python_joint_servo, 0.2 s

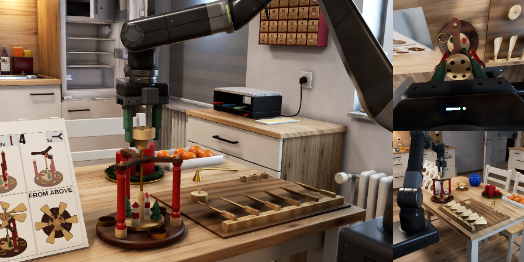R joints -49 45 59 0 76 50, 506 418 235, -1 0 -100, -1 -100 0, 57. Torso joints 425. Base. Camera -440 918 449, 81 -56 -18, -56 -83 3
arm.servo_j([-0.858, 0.787, 1.027, 0.006, 1.327, 0.870])
arm.gripper.move(0.057)
torso.move(0.425)
base.move(0.000, 0.000, 0.000)

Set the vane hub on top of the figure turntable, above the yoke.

arm.servo_j([-0.860, 0.789, 1.028, 0.002, 1.327, 0.873])
arm.gripper.move(0.051)
